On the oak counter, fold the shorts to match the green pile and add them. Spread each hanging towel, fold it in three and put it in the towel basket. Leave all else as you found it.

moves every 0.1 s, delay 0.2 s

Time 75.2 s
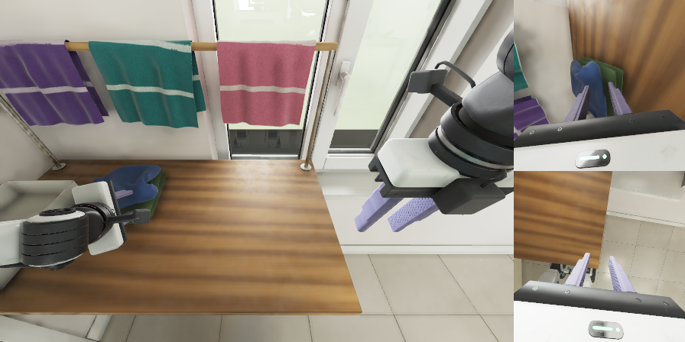C542 R551573295500598517600500500046e623515265 L416604332474564572522577440043e369536254 E500542

L500498500
hold
hold
L499500502
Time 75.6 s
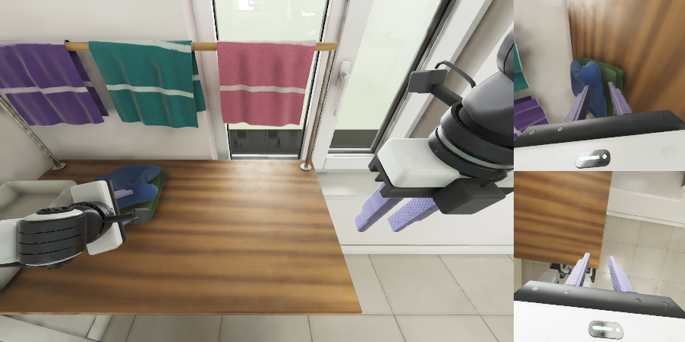C542 R551573295500598517600500500046e623515265 L416604332474564572522576439044e369536254 E500542

L498500503
L498500506
L497500508
L496500509
L495500510
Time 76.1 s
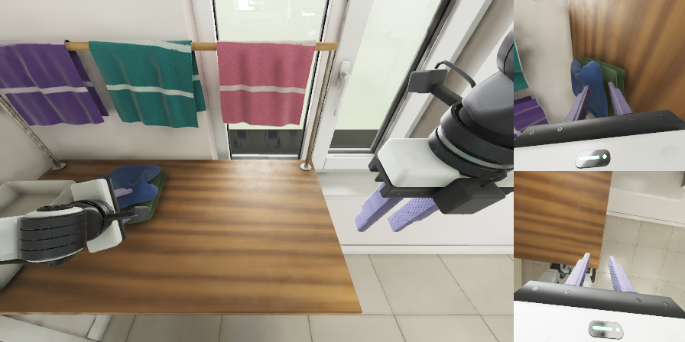C542 R551573295500598517600500500046e623515265 L415604334474564572522576439044e369536254 E500542

L496501509
L497501508
L497500506500500500497
L497500504500500500508
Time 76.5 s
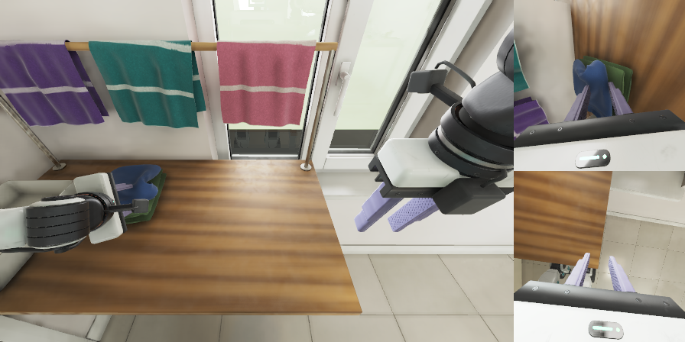C542 R551573295500598517600500500046e623515265 L413604338474564572522576439044e370536254 E500542

L499500502
L500500501
hold
hold
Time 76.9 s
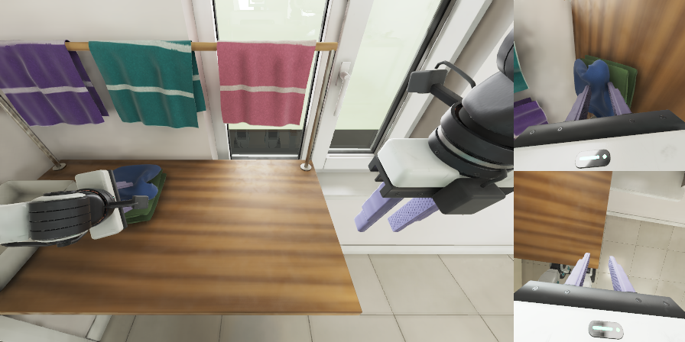C542 R551573295500598517600500500046e623515265 L413604340474564572522576439042e370536254 E500542

hold
hold
L500500500500500500490
L500500500500500500490
L500500500500500500490
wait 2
L500500500500500500503
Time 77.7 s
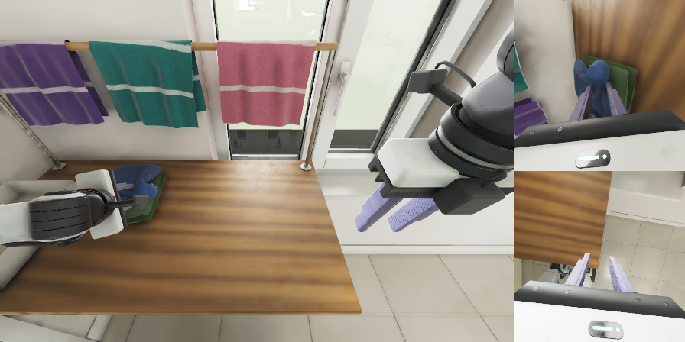C542 R551573295500598517600500500046e623515265 L413604340474565572522576439032e370536254 E500542

L500501500500500500495
hold
hold
hold
hold
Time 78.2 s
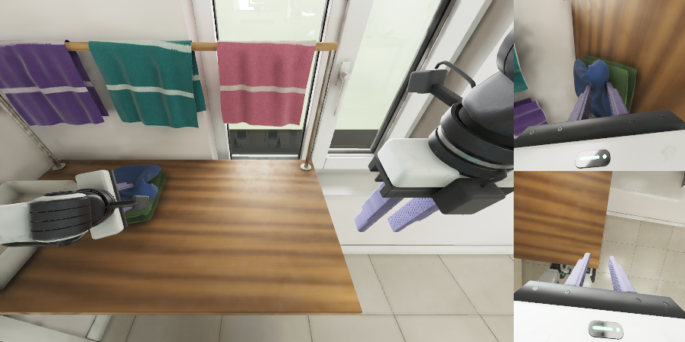C542 R551573295500598517600500500046e623515265 L413604340474564572522576439030e370536254 E500542

hold
L501500499500500500492
hold
hold
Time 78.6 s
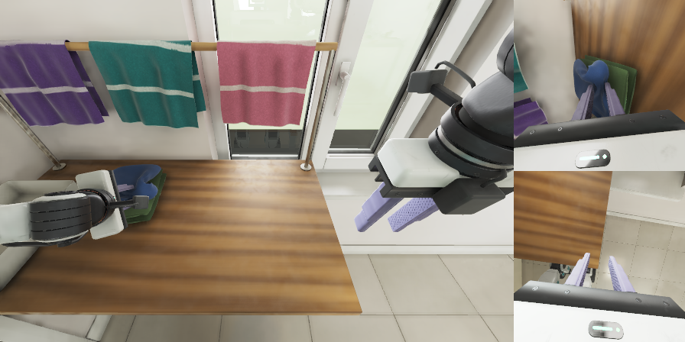C542 R551573295500598517600500500046e623515265 L413604340474565572522576439019e370536254 E500542

L500501500
L500501500500500500493
hold
L500500499
hold
